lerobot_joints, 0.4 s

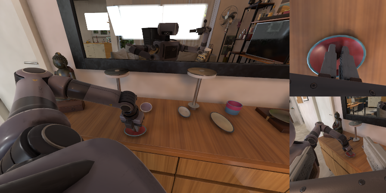R joints 79 34 -26 98 -47 72 -24, 364 -90 464, -19 98 -7, 98 19 2, 94. L joints 44 101 -60 132 -115 69 77, 327 455 23, 27 22 -94, 60 -80 -1, 12. Torso joints 265. Camera 111 74 436, 51 72 -48, 81 -58 0
{"right_j1.pos": 79.2, "right_j2.pos": 33.6, "right_j3.pos": -25.9, "right_j4.pos": 97.8, "right_j5.pos": -46.7, "right_j6.pos": 71.9, "right_j7.pos": -24.3, "right_grip.pos": 100, "left_j1.pos": 44.4, "left_j2.pos": 100.8, "left_j3.pos": -59.5, "left_j4.pos": 131.7, "left_j5.pos": -114.6, "left_j6.pos": 69.0, "left_j7.pos": 77.2, "left_grip.pos": 12, "t1.pos": 264.8}

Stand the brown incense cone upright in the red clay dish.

{"right_j1.pos": 79.2, "right_j2.pos": 33.6, "right_j3.pos": -26.0, "right_j4.pos": 97.7, "right_j5.pos": -46.7, "right_j6.pos": 71.9, "right_j7.pos": -24.3, "right_grip.pos": 100, "left_j1.pos": 44.1, "left_j2.pos": 100.6, "left_j3.pos": -59.9, "left_j4.pos": 131.6, "left_j5.pos": -115.1, "left_j6.pos": 68.5, "left_j7.pos": 77.4, "left_grip.pos": 29, "t1.pos": 264.7}
